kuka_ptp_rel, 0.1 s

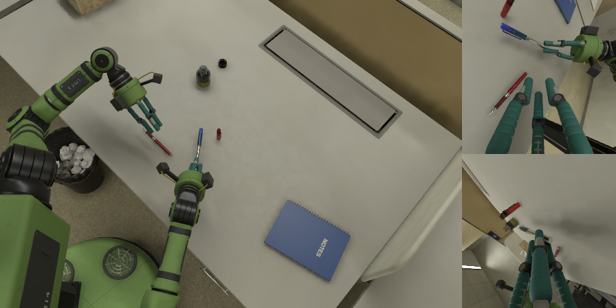R joints 58 -16 -82 64 -117 36 -101, 412 353 49, 9 82 -57, -4 -57 -82, 14. L joints -35 39 65 109 -75 95 21, 291 448 111, 55 -56 -61, 35 -51 79, 25. Torso joints 622. Camera 454 -104 1103, 5 42 -90, 100 -2 5

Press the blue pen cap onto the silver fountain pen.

R: PTP_REL {A1 -0.41, A2 -0.37, A3 -0.28, A4 -1.23, A5 0.69, A6 -0.70, A7 -1.20}
R: GRIP(9.2)
L: PTP_REL {A1 -0.07, A2 -0.57, A3 -0.80, A4 -1.44, A5 -0.76, A6 -0.27, A7 -1.11}
